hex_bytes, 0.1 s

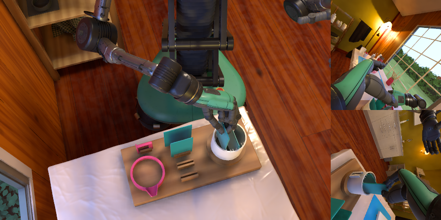R 124 783 326, 25 80 -55, 94 -7 32, 0, tips 15 40 124, 23 53 126, 6 53 124, -10 43 56, -22 42 51. L 303 574 443, -92 13 -36, -34 17 93, 96, tips 15 12 123, 21 -106 124, 4 -106 125, -13 -107 122, -28 -104 102. Camera 1716, -3 90 44, 100 3 0

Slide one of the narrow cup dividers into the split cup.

84E7F086C800800800FFF800800800800800800800800800800800800800800800800800800800800800000800800800800800800800800800800800800800800800
